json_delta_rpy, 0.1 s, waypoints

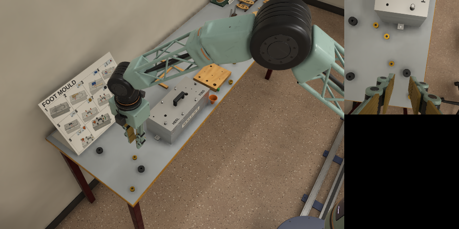R 922 307 207, 0 0 -100, -100 1 0, 32. Base. Camera 429 743 1187, 36 -50 -79, -81 -59 1

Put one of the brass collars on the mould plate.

{"arm": {"position": {"x": 0.3, "y": 0.4, "z": 0.6}, "rotation": {"roll": -0.3, "pitch": 0.2, "yaw": 0.5}}, "base": {"forward": -0.1, "left": 104.1, "turn_left": 0.0}}
